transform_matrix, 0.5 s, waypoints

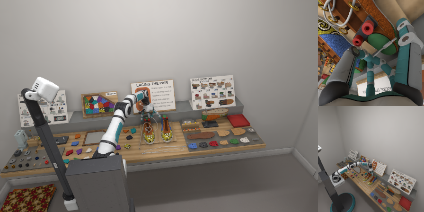R 728 -319 124, 0 -21 -98, 97 -24 5, 0, tips 0 -6 134, 89 -29 145, 5 3 136, -5 5 138, -90 -29 145. Base. Camera -833 -279 1203, 85 -6 -53, -10 -99 -5
matrix: 0.241 0.971 0.000 0.728 0.948 -0.236 -0.212 -0.319 -0.206 0.051 -0.977 0.124; gripper: 0.000; thumb: 0.000 -0.006 0.134; index: 0.089 -0.029 0.145; middle: 0.005 0.003 0.136; ring: -0.005 0.005 0.138; little: -0.090 -0.029 0.145
base: 0.000 0.000 0.000

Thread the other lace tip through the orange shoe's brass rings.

matrix: 0.275 0.961 -0.001 0.729 0.938 -0.268 -0.221 -0.324 -0.212 0.060 -0.975 0.123; thumb: 0.000 -0.008 0.131; index: 0.102 -0.033 0.137; middle: 0.005 0.006 0.133; ring: -0.004 0.006 0.132; little: -0.106 -0.034 0.136
